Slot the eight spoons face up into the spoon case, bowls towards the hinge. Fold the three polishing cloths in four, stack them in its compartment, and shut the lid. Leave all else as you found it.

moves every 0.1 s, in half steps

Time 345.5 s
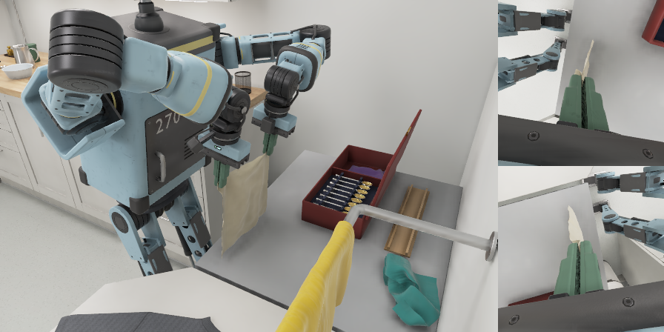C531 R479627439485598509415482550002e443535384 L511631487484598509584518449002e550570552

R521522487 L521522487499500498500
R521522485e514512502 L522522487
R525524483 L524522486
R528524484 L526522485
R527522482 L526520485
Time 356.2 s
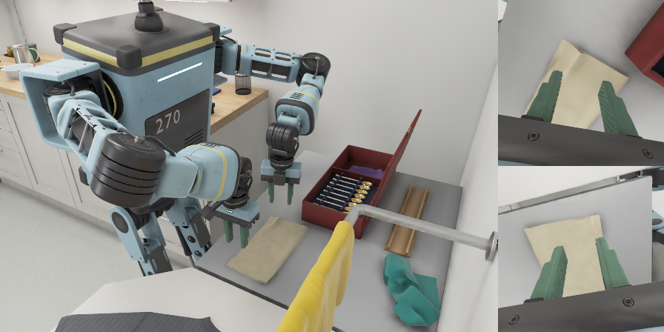C531 R488668434500600500414500551034e452578376 L521670481500600500598500482042e549592548

L504506496500468500500
L504506496500468500503
L503508496500468500500e500504496
L503508496500468500500
R500500500 L504506496500468500500
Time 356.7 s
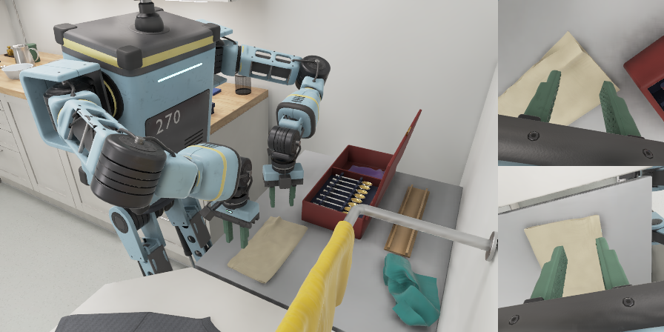C531 R488668434500600500414500551034e452578376 L522672479500600500600500510045e549594547

L504506496500468500500
L504508496500468500500
L504508496500468500503
L504506496500468500500
L504506496500468500504
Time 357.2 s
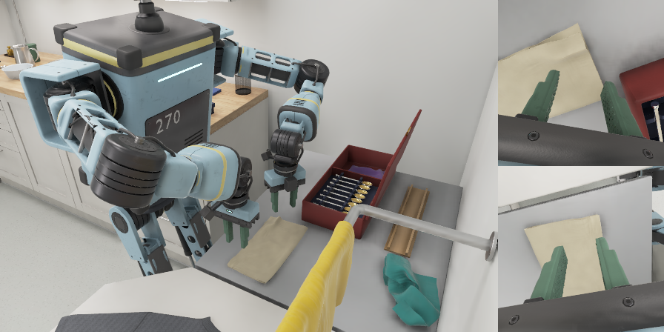C531 R488668434500600500414500551034e452578376 L523674478500600500590500543049e548597548

L503508496500468500500
L503510496500468500500
L504514496500468500500
L504520496500468500500e496510497
L504526496498468501500
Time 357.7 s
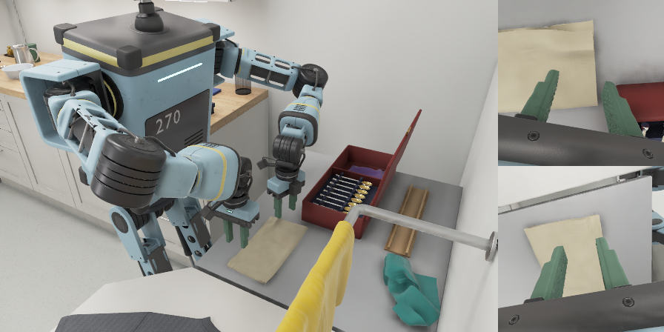C531 R488668434500600500414500551034e452578376 L524678477499600500573501569049e547601547

L504530496498468501500
L504534496498468501500
L504532494496472502500
L503528496498478501500
L504524498498486501500
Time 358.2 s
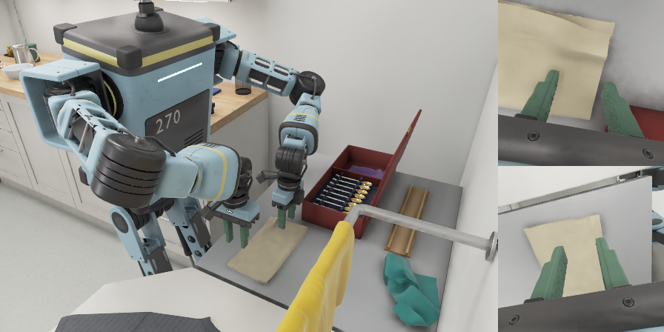C531 R488668434500600500414500551034e452578376 L525686476498600498553503585049e545607547

L501518497498494501500
L500512500
L500510500
L500508500
L500504500
